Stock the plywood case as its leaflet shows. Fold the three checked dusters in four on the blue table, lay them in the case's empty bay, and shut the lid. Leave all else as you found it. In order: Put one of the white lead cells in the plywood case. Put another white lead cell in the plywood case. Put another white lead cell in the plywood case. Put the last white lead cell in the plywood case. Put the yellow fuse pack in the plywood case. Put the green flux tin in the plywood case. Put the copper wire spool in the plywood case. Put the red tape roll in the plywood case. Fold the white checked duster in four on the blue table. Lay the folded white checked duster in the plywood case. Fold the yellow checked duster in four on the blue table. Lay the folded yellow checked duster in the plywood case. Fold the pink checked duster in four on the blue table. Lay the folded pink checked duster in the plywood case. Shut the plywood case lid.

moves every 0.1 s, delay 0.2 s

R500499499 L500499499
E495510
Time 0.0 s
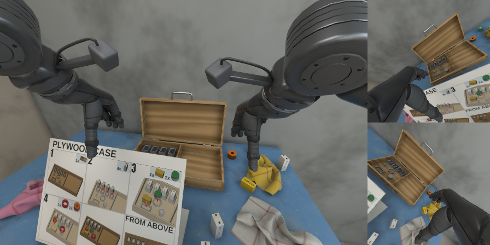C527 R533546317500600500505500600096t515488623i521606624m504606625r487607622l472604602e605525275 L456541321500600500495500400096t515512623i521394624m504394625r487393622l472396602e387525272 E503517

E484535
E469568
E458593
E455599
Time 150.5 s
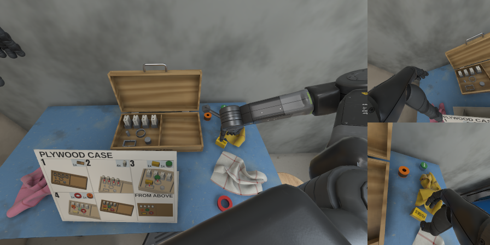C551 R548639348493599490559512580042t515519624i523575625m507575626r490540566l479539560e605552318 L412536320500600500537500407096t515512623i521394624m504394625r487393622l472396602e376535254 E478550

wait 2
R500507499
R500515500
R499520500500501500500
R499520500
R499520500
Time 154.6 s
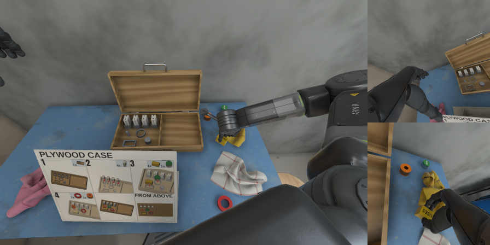C551 R547643349493599490560512579021t515527624i524564625m506563625r490541556l478542551e603554320 L412536320500600500537500407096t515512623i521394624m504394625r487393622l472396602e376535254 E478550

R462479506501488499500
R456481507502487500500
R453484505502487500500
R452488503501489500500
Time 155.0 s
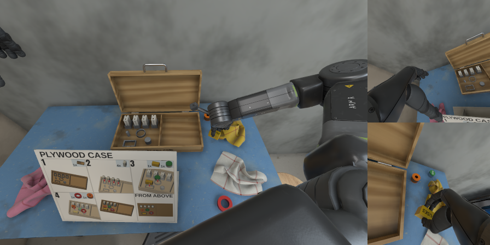C551 R535634351495599491549510586021t515527624i524564625m506563625r490543556l478542551e597550324 L412536320500600500537500407096t515512623i521394624m504394625r487393622l472396602e376535254 E478550

R451493502500490500500
R451496501500490500500e457496518
R451497501500490500500e459499515
R451497500500490501500e458500512
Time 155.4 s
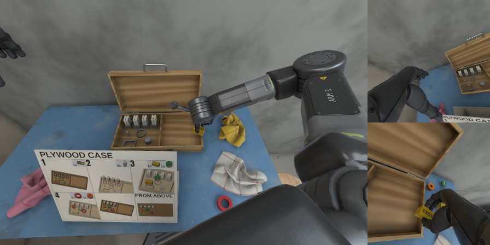C551 R516631353497600491535509593021t515527624i524564625m506563625r490543556l478542551e583549332 L412536320500600500537500407096t515512623i521394624m504394625r487393622l472396602e376535254 E478550

R451498500500490501500
R451498500501490501500
R450498500501490500500
R451498499500491500500
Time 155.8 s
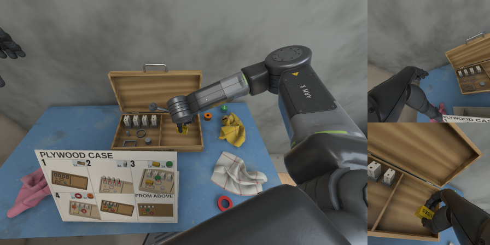C551 R497630353498600491522509597021t515527624i524564625m506563625r490543556l478542551e567549337 L412536320500600500537500407096t515512623i521394624m504394625r487393622l472396602e376535254 E478550

R451499498500491500500
R451501497500492501500
R451502495501493501500
R452503494500495501500
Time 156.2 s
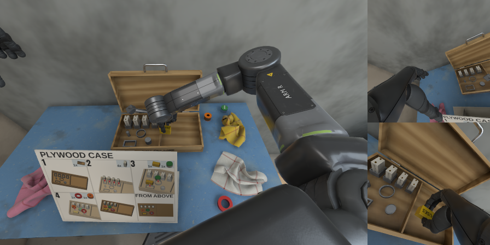C551 R477630353500600491510509599021t515527624i524563625m506563625r490543556l478542551e551550339 L412536320500600500537500407096t515512623i521394624m504394625r487393622l472396602e376535253 E478550

R453504493500496500500
R453505492500496500500
R454506492501495501500
R457507492501495501500
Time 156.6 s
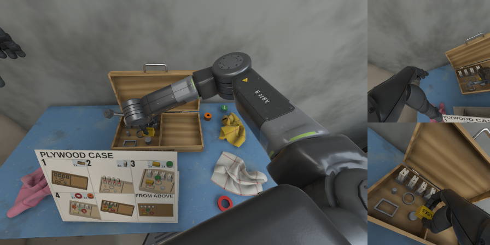C551 R458632351500600490503510599021t515527624i524563625m506563625r490543556l478542551e534553337 L412536320500600500537500407096t515512623i521394624m504394625r487393622l472396602e376535253 E478550

R463508493501496501500
R470509494
R479511495500499501500e481516489
R486513496e487522490
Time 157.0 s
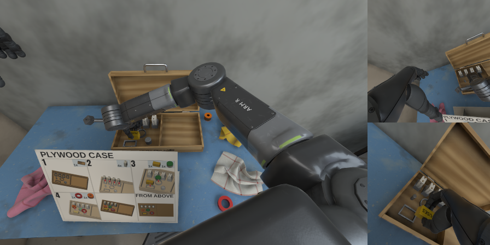C551 R441636348500600491497509600021t515527624i524563625m506563625r490543556l478542551e518557332 L412536320500600500537500407096t515512623i521394624m504394625r487393622l472396602e377535254 E478550

R491516496e492526491
R494514497e493524491
R497510497
R499503499
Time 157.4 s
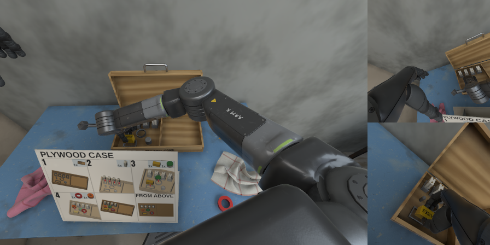C551 R435641347500600490496510599021t515527624i524563625m506563625r490543556l478542551e512565327 L413536320500600500537500407096t515512623i521394624m504394625r487393622l472396602e377534254 E478550

hold
hold
hold
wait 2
R503498500
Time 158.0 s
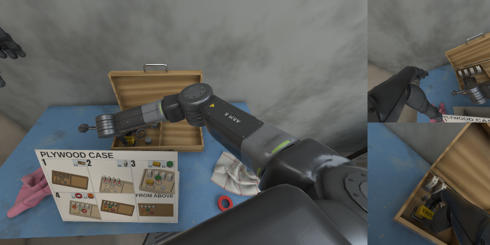C551 R434643347500600491496509599021t515527624i524563625m506563625r490543556l478542551e512569326 L413536320500600500537500407096t515512623i521394624m504394625r487393622l472396602e377535254 E478550

Ri498491497m500491496
hold
hold
R502502499
R503505499e501508499
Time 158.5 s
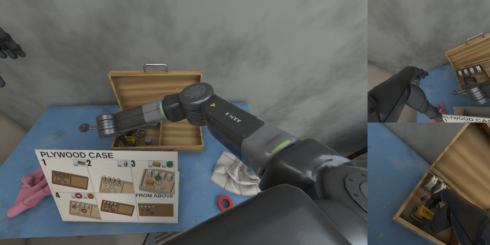C551 R435643347500600491496509599021t515527624i523563625m507563625r490543556l478542551e512569326 L412536320500600500537500407096t515512623i521394624m504394625r487393622l472396602e377535254 E478550

R503506499e502512498
R502505500501500500500e501513497
R501504500e500511496
R501505499e500510496
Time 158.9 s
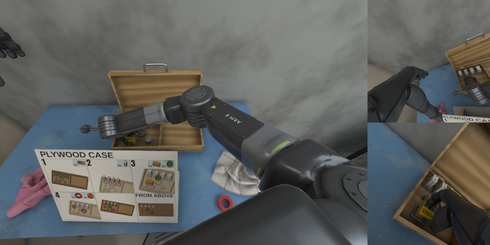C551 R435645347500600491496509599021t515527624i523563625m507563625r490543556l478542551e513571326 L413536320500600500537500407096t515512623i521394624m504394625r487393622l472396602e377535254 E478550

R501504499e500507497
R502503499
hold
hold
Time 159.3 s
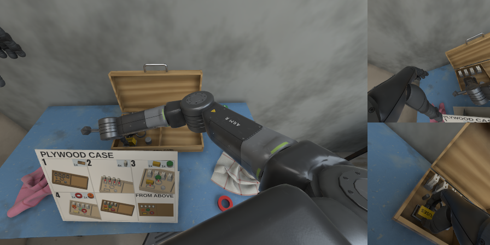C551 R435647347500600491496509600021t516527624i523563625m507562624r490543556l478542551e513574325 L412536320500600500537500407096t515512623i521394624m504394625r487393622l472396602e377535254 E478550

Rt499516496i499492498m499493498
hold
hold
hold
hold
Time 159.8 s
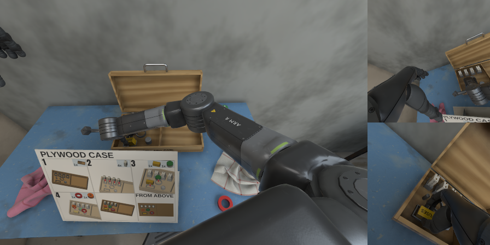C551 R435647347500600491496509600021t516526624i523563625m506562624r490543556l478542551e513575325 L413536320500600500537500407096t515512623i521394624m504394625r487393622l472396602e377535254 E478550

R503498499499500504500e509506503
R503496499499500509500e517508506
R504495500499500512500
R503494500499500512500
R502495499499500512500
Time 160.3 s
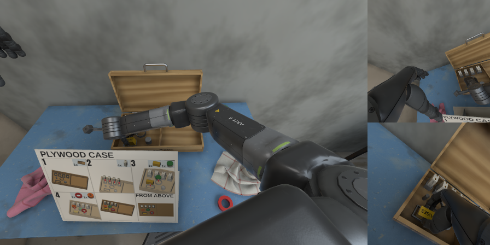C551 R435646347493599491495509599021t515526624i523563625m506562624r490543556l478542551e516576326 L413536320500600500537500407096t515512623i521394624m504394625r487393622l472396602e377535254 E478550

R501494499499500511500
R502496499499500507500
R502497499499500503500
R501499499
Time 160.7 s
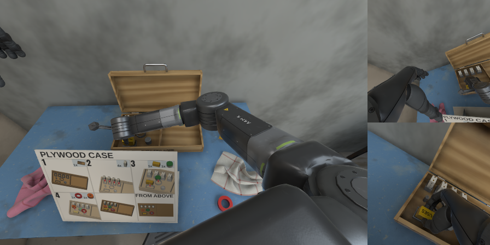C551 R435644347478597490494509599021t514527624i523563625m506563624r490543556l478542551e524578329 L412536320500600500537500407096t515512623i521394624m504394625r487393622l472396602e376535254 E478550

hold
hold
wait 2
R500499500501501497500
R499500500502502494500
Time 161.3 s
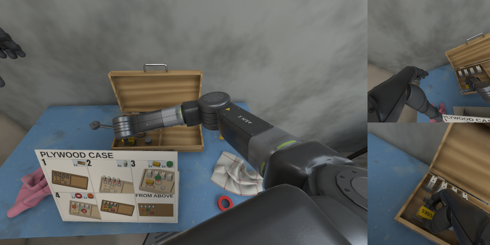C551 R435644346477597489494510599021t514527624i523563625m506563624r490543556l478542551e525578329 L412536320500600500537500407096t515512623i521394624m504394625r487393622l472396602e376535254 E478550

R498500499502502493500
R499500499502502493500
hold
R501498500501501498500
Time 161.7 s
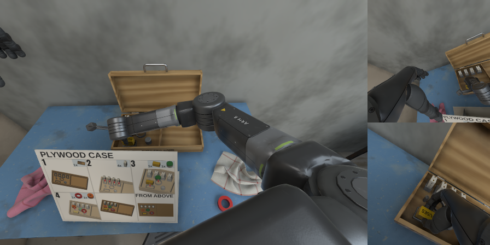C551 R434645346484598491497509600021t514527624i523563625m506563624r490543556l478542551e521577328 L412536320500600500537500407096t515512623i521394624m504394625r487393622l472396602e376535254 E478550

hold
hold
hold
hold
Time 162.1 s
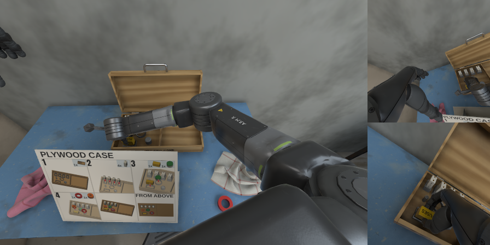C551 R434644347487599492498508600021t514527624i523563625m506563624r490543556l478542551e519577327 L413536320500600500537500407096t515512623i521394624m504394625r487393622l472396602e376535254 E478550

hold
R501501499
R501502499
R501503499
R501502500
R502503500
R502502499
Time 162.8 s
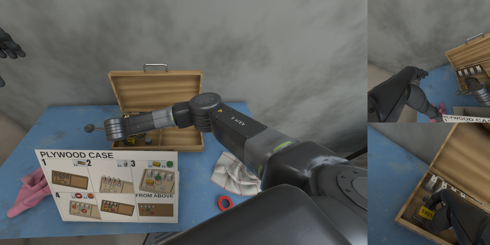C551 R434645347487599492498508600021t514527624i523563625m506563624r490543556l478542551e519577327 L412536320500600500537500407096t515512623i521394624m504394625r487393622l472396602e376535254 E478550

R502501499
R501500499
hold
Rt502516496
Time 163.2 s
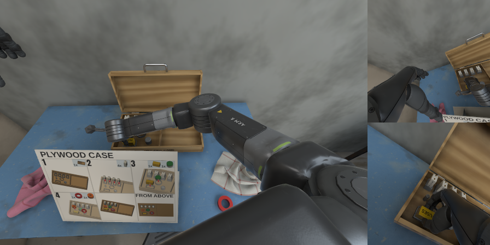C551 R434647347487599492498507600021t514527624i523563625m506563625r490543556l478542551e519578326 L412536320500600500537500407096t515512623i521394624m504394625r487393622l472396602e376535254 E478550

hold
hold
R501500500
R501501500
R501502500
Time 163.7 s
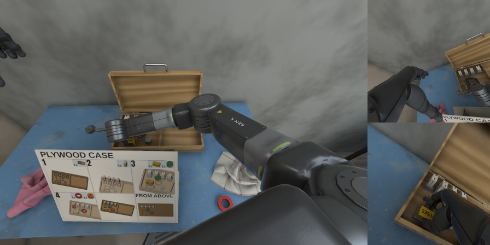C551 R434647347487599492498507600021t514527624i523563625m506563625r490543556l478542551e518578326 L412536320500600500537500407096t515512623i521394624m504394625r487393622l472396602e377535254 E478550

R501502500
hold
hold
R501499499
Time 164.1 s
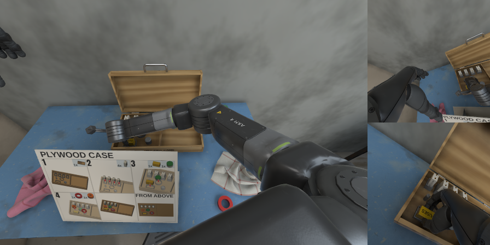C551 R434648347487599492498508600021t515527624i523563625m506563624r490543556l478542551e518578326 L412536320500600500537500407096t515512623i521394624m504394625r487393622l472396602e376535254 E478550

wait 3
R501499500t501512497i500494498m500494498
R501499501t500504499i500498499m500498499
Rt500499500i500501500m500501500
Rt500499500i499501500m500501500
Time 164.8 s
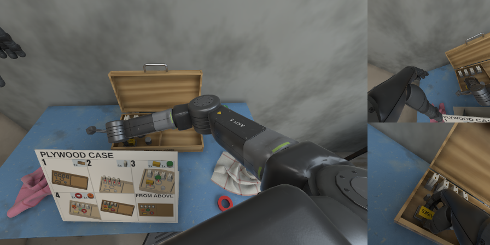C551 R434648347487599492498507600022t515526624i523563625m506563625r490543556l478542551e518578326 L412536320500600500537500407096t515512623i521394624m504394625r487393622l472396602e377535254 E478550

R501498500t500499500i500502500m500502500
Rt500498500i500503500m500502500
Rt500497500i500503500m500503500
Rm500502500
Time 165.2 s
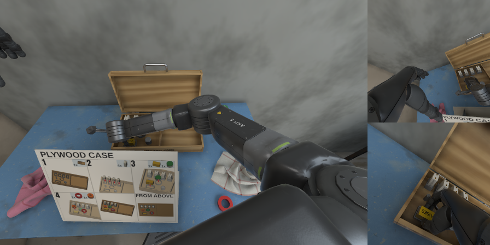C551 R434648347487599492498508600026t514524624i523565625m506565625r490543556l478542551e518578326 L412536320500600500537500407096t515512623i521394624m504394625r487393622l472396602e377535254 E478550

Rt501500500i500502500m500502500r500499502l500499502
R501494500t501501500i501502500m500502500r500499504l501498503
R501486500t500502500r500497505l501498505
R501479500t500501500r500499506l500499503
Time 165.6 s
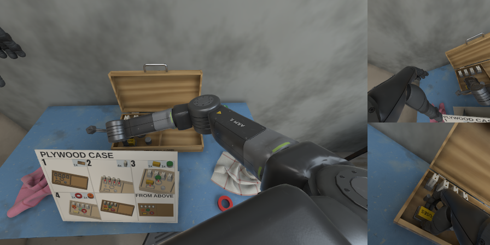C551 R434648347487599492498508600031t515522624i523568625m507568625r490542557l478541552e518578326 L412536320500600500537500407096t515512623i521394624m504394625r487393622l472396602e377535254 E478550

R501477500i500501500
R505474502r500501503l500500502
R510470503m500501500r500500502
R511473504
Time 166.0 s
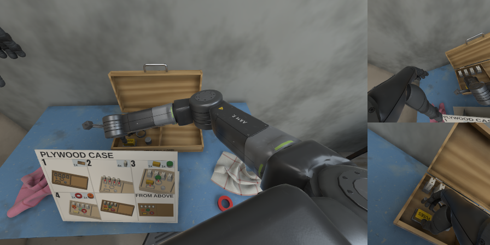C551 R434641347487599492498507600031t515523624i524570625m507569625r490541564l478539556e519575328 L412536320500600500537500407096t515512623i521394624m504394625r487393622l472396602e376535254 E478550

R507485502r500499501l500500502
hold
R501499499r500500501l501500501
Rl501500501
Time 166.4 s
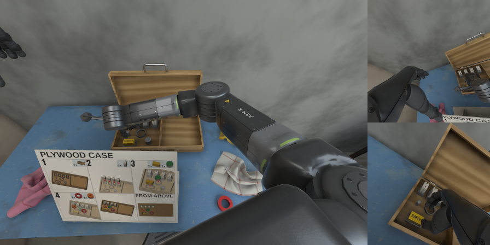C551 R437633349487599492498507600032t515523624i524570625m507570625r490540566l478539559e522570331 L412536320500600500537500407096t515512623i521394624m504394625r487393622l472396602e376535254 E478550

R504498500t500497500i500503500m500503500
R520493504500500499500t500491500i500509500m500509500
R538488508501501497500t500488500i500512500m500512500
R549486511502501496500
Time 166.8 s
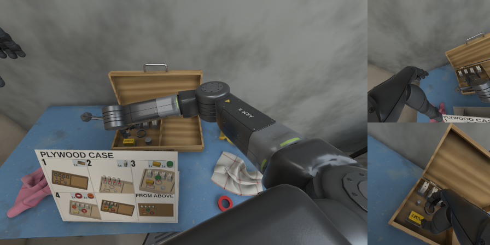C551 R438633349487599492498507600035t515522624i524572625m507572625r490540566l479539560e523570331 L412536320501600500537500407096t515512623i521394624m504394625r487393622l472396602e377535254 E478550

R550487511502502496500t500496500i500504500m500504500e540493511
R550489512501502496500
R549491512501502496500
R549493512502503496500
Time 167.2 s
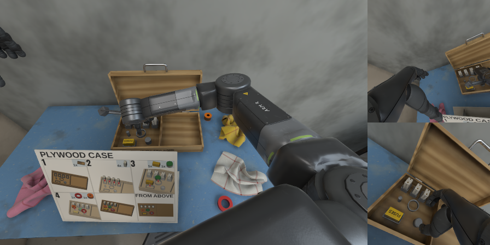C551 R456628353492600495501505600056t515511624i524582625m507582625r490540566l479539560e536566335 L412536320500600500537500407096t515512623i521394624m504394625r487393622l472396602e376535254 E478550

R551495512502503496500
R551496513502503497500
R550496513502503497500
R550496513502504497500
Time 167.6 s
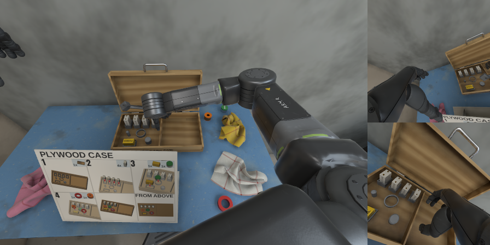C551 R476625358497600498504502600056t515511624i524582625m507582625r490540566l479539560e553563337 L412536320501600500537500407096t515512623i521394624m504394625r487393622l472396602e376535253 E478550

R550496513502504497500
R550496513502503497500
R551496513502503496500
R551496514502503496500
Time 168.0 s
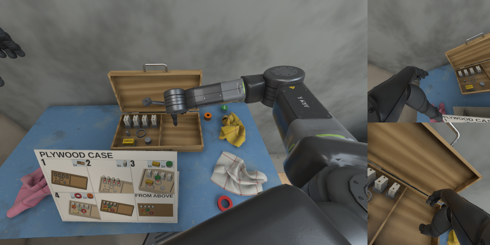C551 R495624364500600501509499600056t515511624i524582625m507582625r490540566l479539560e569561336 L412536320500600500537500407096t515512623i521394624m504394625r487393622l472396602e376535253 E478550

R548497515502503497500
R547499518502504497500
R545500520502505497500
R543502524502506496500
